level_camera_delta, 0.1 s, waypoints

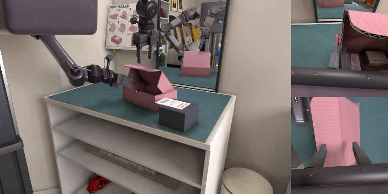R -1 113 874, -3 95 32, 71 -21 67, 56. L -78 236 971, 70 28 66, 68 0 -73, 2. Base. Camera 343, 0 32 95, 100 -1 0

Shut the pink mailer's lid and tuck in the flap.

R498508500 L500500500500500500498 B500500500
